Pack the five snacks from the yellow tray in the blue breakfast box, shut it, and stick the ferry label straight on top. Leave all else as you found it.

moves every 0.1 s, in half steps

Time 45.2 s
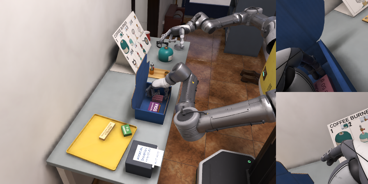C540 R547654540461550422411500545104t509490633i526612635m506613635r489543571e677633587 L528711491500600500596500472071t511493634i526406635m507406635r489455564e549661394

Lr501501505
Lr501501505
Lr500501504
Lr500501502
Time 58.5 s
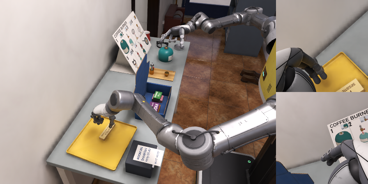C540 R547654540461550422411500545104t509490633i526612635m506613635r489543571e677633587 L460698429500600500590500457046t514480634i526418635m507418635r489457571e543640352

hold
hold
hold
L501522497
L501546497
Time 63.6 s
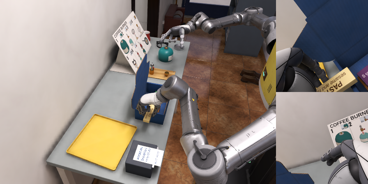C540 R547654540461550422411500545104t509490633i526612635m506613635r489543571e677633587 L512690439500600500595500468025t515471634i526430636m507430636r489454560e549647342

L534500595499496498500t500485496e471518601
L531500590499496498500t500485496e476512598
L526498577500496500500t500485496e484512587
L521498561501496502500t500485496e490510568
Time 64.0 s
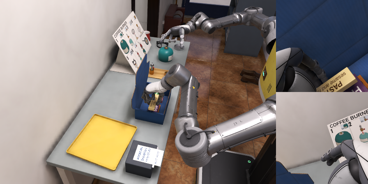C540 R547654540461550422411500545104t509490633i526612635m506613635r489543571e677633587 L518690459500600499596499471025t515471634i526430636m507430636r489454560e544650362

L514498540t500485496
L507498517t500485496
Lt500485496
Lt500485496
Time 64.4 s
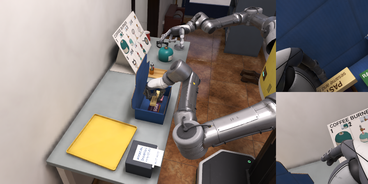C540 R547654540461550422411500545104t509490633i526612635m506613635r489543571e677633587 L520690465500600500596500472025t515471634i526430636m507430636r489454560e543651368

Lt500485496
Lt500485496
L501502497t500485496
L501518497t500485496
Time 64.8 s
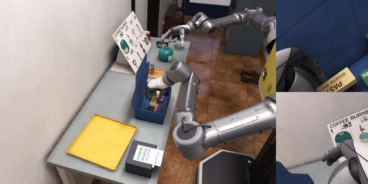C540 R547654540461550422411500545104t509490633i526612635m506613635r489543571e677633587 L520691464500600500596500472025t515471634i526430636m507430636r489454560e543651368

L503538496t500486496
L501542497t500486496
L501536497t500485496
L501530497t500485496
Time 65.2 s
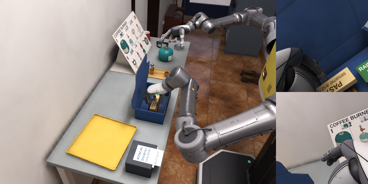C540 R547654540461550422411500545104t509490633i526612635m506613635r489543571e677633587 L520700464500600500596500472025t515472634i526430636m507430636r489454560e546656368

L503524496t500489498i499505499m500506498
L503512496t500496499i500502499m500502499
L502502499t500501500i500499500m500499500
hold
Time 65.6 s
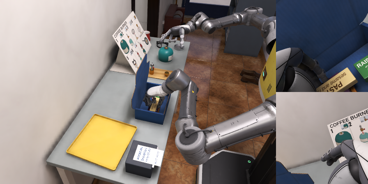C540 R547654540461550422411500545104t509490633i526612635m506613635r489543571e677633587 L520703464500600500596500472028t515473634i526429636m507429636r489454560e547658367

Li500499500m500499500
Lt500501500i500499500m500499500
Lt500503500i500497500m500497500
Lt499506500i500493500m500493500r500501503
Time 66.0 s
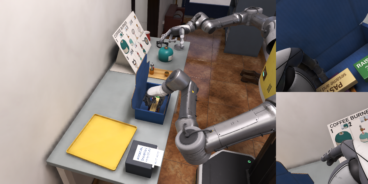C540 R547654540461550422411500545104t509490633i526612635m506613635r489543571e677633587 L520703464500600500596500472033t514475634i526426636m507426636r489454560e547658367

Li500493500m500493500r500501506
Lt500502500r500501507
Lr500501506
Lr500501505
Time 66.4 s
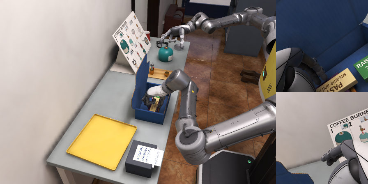C540 R547654540461550422411500545104t509490633i526612635m506613635r489543571e677633587 L520703464500600500596500472042t514478634i526420636m507420636r489456568e547658367

hold
Lr500501502
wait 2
R503492496 L501494497e498490501
R503480496e496486500 L501482497e498478501
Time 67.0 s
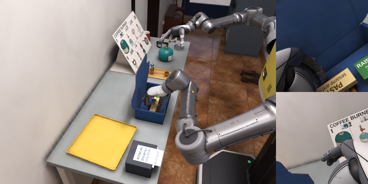C540 R547653540461550422411500545104t509490633i526612635m506613635r489543571e677633587 L520702464500600500596500472042t514478634i526420636m507420636r489457571e546657367

R503466496e496472500 L501466497e498464501
R503452496e496458500 L503452496e499456503
R502442499e495448503 L504442498e497452504
R502446499e495452503 L502448499e497454504
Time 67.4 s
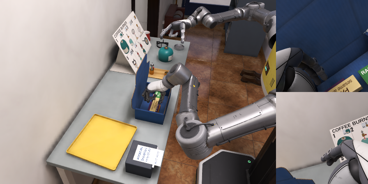C540 R547644540461550422411500545104t509490633i526612635m506613635r489543571e677624587 L520693464500600500596500472042t514478634i526420636m507420636r489457571e546648367

R501456497e496460500 L501458497e499458503
R501458497e496462500 L501460497e501458502
R503460496e496462500 L501460497e501460502
R503470496e497470499 L501470497e503466501
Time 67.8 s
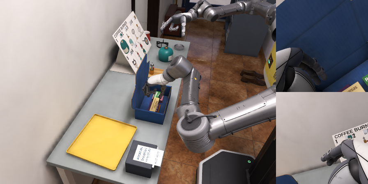C540 R547635540461550422411500545104t509490633i526612635m506613635r489543571e677615587 L520684464500600500596500472042t514478634i526420636m507420636r489457571e546639367

Re495488498 L503486496
hold
L502500499
hold
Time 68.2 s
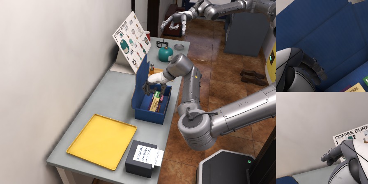C540 R547634540461550422411500545104t509490633i526612635m506613635r489543571e677614587 L520683464500600500596500472042t514478634i526420636m507420636r489457571e546637367

hold
Rt501504501i500497501m500498500 L496488471512498498500t500498500i500503500m500503500
Rt501507501i500494501m500494500 L490482442524496494500t501495500i500506500m500506500
Rt502510500i500491500m500491500 L485478422532496492500t501495500i500506500m500506500
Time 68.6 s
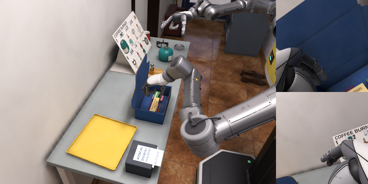C540 R547634540461550422411500545099t509494634i526609636m506610635r489543571e677614587 L519681459502600508596501473037t514476634i526423636m507423636r489457571e549638358

Rt502510500i500490499m500490500 L484476416537494492500t501495500i500506500m500506500e539498380
Rt502510500i500491499m500490500 L483476414537494492500t501496500
R499500498t502510500i500491500m500490500 L483476414537494492500t500499500m500502500
R486518494t502510500i500490500m500489500 L479476421537494494500t500495499i499503499m500503499r500500499
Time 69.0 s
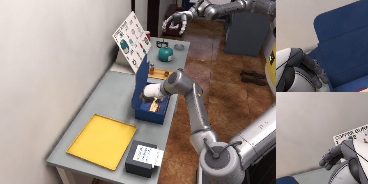C540 R547633540461550422411500545073t511507634i526596635m506597635r489543571e677614587 L515676443506594534597502477026t515471634i526429636m507429636r489457571e559637333

R469538487t502510500i500490500m500489500 L477478429537494494500t500498500i500500499m500500499r500500501
R450556481t502510500i500490500m500489500 L470482441538494491500i500499500r500500501
R439568478t502510500i500490500m500490500 L462484452538494491500m500499500
R433574476503500501500t501509500i500489500m500490500 L454486468537494492500
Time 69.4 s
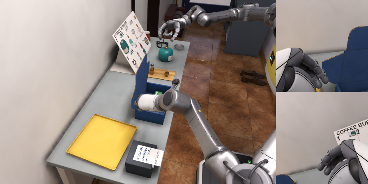C540 R537645536462550422410500544046t514520634i526582635m506583635r489543571e666628584 L509671431509580559598502482024t515469634i526429635m507429635r489457572e570636318

R433576474t501509500i500489500m500490500 L448488482537494492500
R435574475t501508500i500495500m500495500 L443490498537494494500e502514508
R441568477t500502500i500496500m500495500 L439492509537494494500
R451556483t500502500 L442494514533494494500
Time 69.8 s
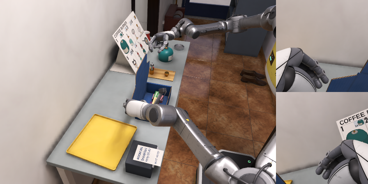C540 R523661531462550422410500544028t515529634i526573635m506573635r489543571e653643576 L496668431511561578599501486024t515469634i526429635m507429635r489457572e571638318

R464544487t500507498i499495499m500495498r500500499 L451494514529494494500
R482524491t500500501i500499500m500499500r500501500 L472494510517496498500
Rt500501500i500499500m500499500 L493496504
Rt501511497i499495499m500494499r500500498 L502498499500498500500
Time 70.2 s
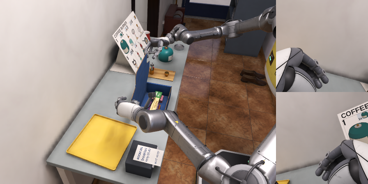C540 R517667529462550423410500544023t515531634i525570635m506570635r489544571e648648573 L489667433510550586599500488024t515469634i526429635m507429635r489457572e570640321

Rt500499500i500501500m501500500r500499500
Rt499497501
Rm500504501r500500501
R501498502 L503500501
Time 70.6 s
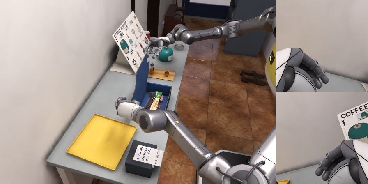C540 R518667529461550423410500544023t515532634i525570635m507570635r489543571e648648573 L489667433510550586599500489024t515469634i526429635m507429635r489457572e570641322

Rt500499500 L504500503
hold
hold
hold
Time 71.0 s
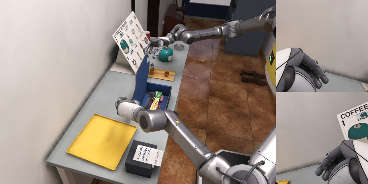C540 R518667530461550423410500544024t515531634i525571635m507571635r489543571e648648573 L489668434510550586599500489024t515469634i526429635m507429635r489457572e570641322

R499504485 L507506514
R495510469 L512512528
R492514463 L514514536
R492514463t500502500i500499500m500499500 L511512535t500498500i500502500m500501500
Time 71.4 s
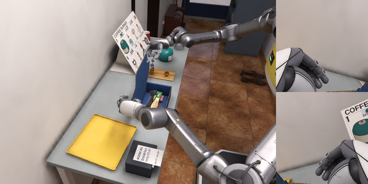C540 R516669524461550423410500544024t515531634i525571635m507571635r489543571e646652569 L491670440510550586599500489024t515469634i526429635m507430635r489457572e570646326

R492514463t501505500i500496500m500495500 L513512534t501495500i500505500m500505500
R493510465 L512510532t500499500i500501500m499500500
R495504478t500501500i500501500m501500500 L508506520t500495499i500502499m500502499r500500499
Rt500504499i500498500m500498499r500500499 Lt500499500i500502500m500501500
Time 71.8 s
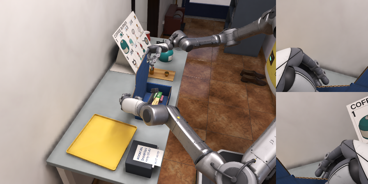C540 R514672518461550423410500544017t516535634i525569635m507567635r489543571e644657564 L492672445510550586599500489017t516465634i526432635m507432635r489457571e571651331

Rt500501500i500499500m500499500r500500501 Lt500498500i500501500m500501500
Ri499500500m500499500r500500501 Lt500495498i500503499m500502499r500500498
Rt500505499i500498499m500498499r500500499 Lt500499500i500502500m500502500r500500501
Rt500501500i500497500m500498500r501500500 Lt500498501i500503501m500503501r500500501
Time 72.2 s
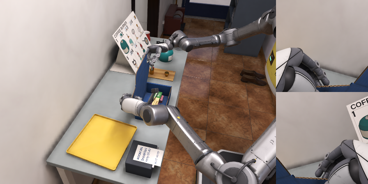C540 R514672518461550423410500544011t517538634i525566635m507565634r489543571e644657564 L492672445510550586599500489012t516463633i526435635m507434635r489457571e571651331

Rt500503501m500496501r501500500 Li500503501m500503501
Ri500497501m500497501r500500501 Lt500497500i500505500m500504500
Rt501504500i500496500m500495500 Lt501495500i500506500m500505500
Rt501506500i500495500m500495500 Lt501495500i500506500m500505500
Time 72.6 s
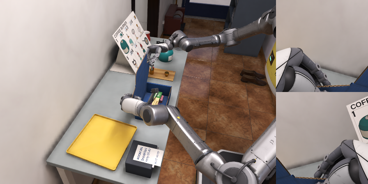C540 R514672518461550423410500544004t517541635i525562635m507560635r489543572e644657564 L492672445510550586599500489003t517459635i526441636m507440635r489457571e571651331

Ri500495500m500495500 Lt501496500i500505500m500505500
Rt500500499i500495500m500500499 Lt500499499i500502499m500501499
Rt501503499i500499500m500498499 Lt501494497i499503498m500502498r500500499
Rt501509497i500498499m499495498r500500499 Lt501488496i498505498m500504498r500500497
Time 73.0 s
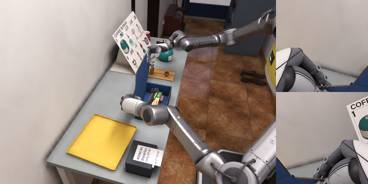C540 R514672518461550423410500544001t517542635i526558636m507559636r489543572e644657564 L492672445510550586599500489000t517458634i526443635m507441635r489457571e571651331

Rt502514496i499497498m499493497r500500497 Lt501486496i498506498m499505498
Rt502515495i499495497m499492496 Lt501487496r500500497
Rt501514495r500500497 Lt501488496i499507497m499506497r500500497
Rt501513495r500500497 Lt501488496r500500497
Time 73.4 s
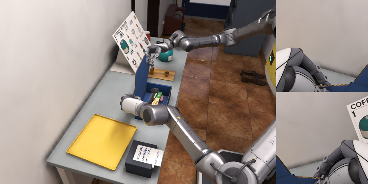C540 R514672518461550423410499544000t517544634i526558635m507559636r489543568e644657564 L492672445510550586599500489000t517457634i526443636m506441635r489457566e571651331

Rt501513495r500500497 Lt501488496r500500497
Rt501513495r500500497 Lt501488496r500499497
Rt501513496r500501497 Lt501488496r500499497
Rt501513496r500501497 Lt501488496r500499497
R504498498t501513496r500501497 L503496496t501488496r500499498
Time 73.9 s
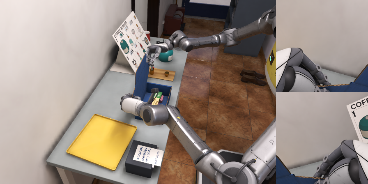C540 R514672518461550423410499544000t517544634i526558635m507559636r489544563e644657564 L492672445510550586599500489000t517457634i526443635m506441635r489456562e571651331

Rt501513495 Lt501488496
R504496500t501513495r500501498 L503496496t501488496r500498499
Rt501513495 Lt501488496
R503498501t501513495r500502499 L504496498t500488496
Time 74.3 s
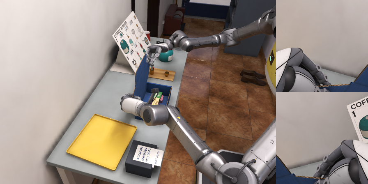C540 R515671518461550423410499544000t517544634i526558635m507559636r489546561e644658564 L493672445510550586599500489000t517457634i526443635m506441635r489453560e571651331

Rt501513495 Lt500488496
R505498497500508500500t501513495 L506498499500492500500t500488496
R512498494500524500500t500513496 L512498498500478500500t500488496
R518498491500534500500t500513496 L519496497501466502500t500488496
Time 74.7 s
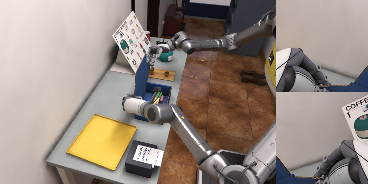C540 R516672518453551427416500554000t517544634i526558635m507559636r489547560e646663559 L494672445501550586600499499000t517457634i526443635m506441635r489453560e575657333

R520498490500538500500t500513496 L521496496501462502500t500488496
R517498489498538501500t500513495m500491496 L520498499500462500500t500488496e560576564
R516500487498540501500t500513496 L521500501502462499500t500488496e556566570
R517500485500540500500t500513495 L522500502502460499500t500488496i498506498e557562576
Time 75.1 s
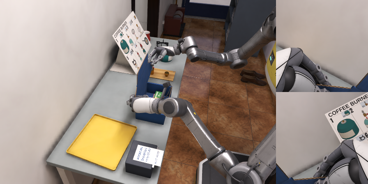C540 R518671516435550443434500575000t517544635i526558634m508560637r489547560e649679539 L497672444477550583596499527000t517457634i526444635m506440636r489453560e588674345

R519500481500538500500t500513495 L525498505500460500500t500488495m500508496e557556583
R519498476501536502500t500513496i499496499 L530498509501464502500t500488496e552548583
R519500472501534502500t500512496m498489494e497528411 L534498514501468502500t500489496e548538579
R517500467498528501500t500512496i498495498m498488494e496518437 L533500517500472500500t500489496e540528569
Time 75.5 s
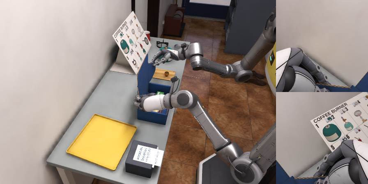C540 R522671513422550462455499590000t518545634i526559635m507560636r489547560e650688518 L501672445456550575586500550000t517456634i526443636m507440635r489453560e600684361

R516502465498520501500t500511496i498494498e498510454 L532500519500478500500t500490496m499509496
R515504468500514500500t500511496m499490496e501508468 L532504522500484500500t500490497i498508497
R516506469500510500500t500512496m499491496e503504480 L531504520500490500500t500489496m499506497e517508525
R514508470500506500500t500512496e505504488 L530506518500494500500t500488496m500505498e506504508
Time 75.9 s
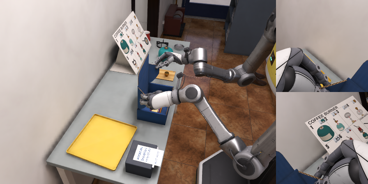C540 R526672508419550470465499594000t517544635i525559635m507558635r489547560e651689511 L507672447448550569580500560000t517457634i526442636m506443634r489453560e606687370

R514512470500504500500t500512496m500493497e507502492 L527508517500496500500t500488496m500504499e504502500
R515514472499504498500t500513495e509502495 L527512517500498500500t500488496i498508497m500503499e504502498
R513516473t500513495i499494498e509500500 L527514517500498500500t500487496e503500496
R512518471499500498500t500514495e508502503 L527516517t500487496e502500495
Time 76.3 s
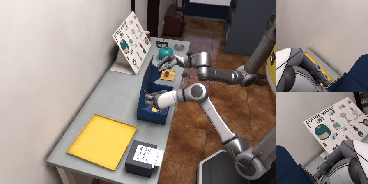C540 R529674504417550473469499595001t517542635i525560636m508558636r489547560e654690510 L513674449445549567578500563001t517458635i526441636m507443635r489453560e608688369

R512520471500500500500t500515495e509502504 L525518518499500498500t500487495e500500496
R510524472499502498500t500514495e511502503 L525522518499500498500t500486495e504502500
R510526472499500498500t500514495e508500503 L524524519499500498500t500486495e512504505
R510528472499500498500t502515495i498490497e510500506 L524526519499500498500t500486495i497512496e513504504
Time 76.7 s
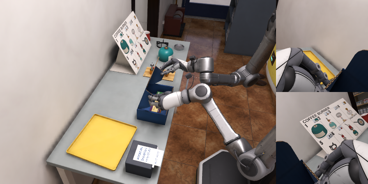C540 R533677500416549478473498596005t517542635i526565637m508561637r489547560e657690510 L517677450442549565575501566004t517459635i527437637m507441636r489453560e610688369

R509530475t502515495e509500509 L523530518501500497500t501486495m499506497e508502498
R510532479498498496500t502515494e513500507 L521530514501500497500t501486495e502500490
R509532482498498496500t502516495e515502499 L517532511498502496500t501486495e498498488
R510532484496500497500t502515495e515500499 L516532510498502496500t501486495e501498488
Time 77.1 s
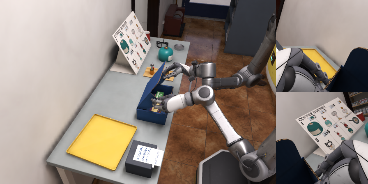C540 R536682498415549480477499597005t517542635i526566637m508561637r489547560e660691510 L521682450440549563572500569005t517459634i527435638m506441635r489453560e612689367

R511532486499500498500t502515495e513500507 L515532508498502496500t501486495
R510530488499500498500t502515495e512498510 L516530505499500498500t501486495m500505498
R511532490499500498500t502515495m498491496 L515530503499500498500t501486495
R510530493499500498500t502515495 L513530503499500498500t501486495
